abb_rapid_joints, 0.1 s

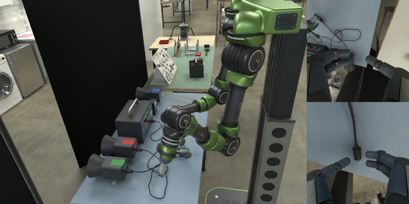R joints -40 11 81 39 -98 100, 354 92 35, -13 -14 -98, 61 -79 3, 32, tips 0 -25 130, 12 24 131, -12 24 131. L joints 47 6 135 -6 -111 -139, 363 469 292, 25 -26 -93, 8 97 -25, 32, tips 0 25 130, 12 -24 130, -12 -24 130. Torso joints 757. Base. Camera 165 1146 983, 26 -83 -49, -96 -24 -10
T_ROB_R: MoveAbsJ [-39.9,10.7,80.5,38.9,-97.8,99.9], vmax, fine, tool0;
T_ROB_R: g_MoveTo 31.6;
T_ROB_R: Set_thumb [0.0,-24.8,129.6];
T_ROB_R: Set_index [11.5,23.6,130.6];
T_ROB_R: Set_middle [-11.5,24.0,130.6];
T_ROB_L: MoveAbsJ [47.2,5.5,134.6,-6.4,-111.3,-138.6], vmax, fine, tool0;
T_ROB_L: g_MoveTo 32.2;
T_ROB_L: Set_thumb [0.0,25.4,129.7];
T_ROB_L: Set_index [11.5,-24.0,130.4];
T_ROB_L: Set_middle [-11.5,-23.7,130.5];
Set_torso [757.3];
Set_base [0.0,0.0,0.0];

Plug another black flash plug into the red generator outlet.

T_ROB_R: MoveAbsJ [-40.3,10.7,76.8,38.4,-94.5,97.7], vmax, fine, tool0;
T_ROB_R: g_MoveTo 31.8;
T_ROB_R: Set_index [11.5,23.8,130.0];
T_ROB_R: Set_middle [-11.5,23.6,130.1];
T_ROB_L: g_MoveTo 31.7;
T_ROB_L: Set_thumb [0.0,25.4,129.8];
T_ROB_L: Set_index [11.5,-24.1,130.3];
T_ROB_L: Set_middle [-11.5,-23.5,130.6];
Set_base [0.1,0.0,0.0];
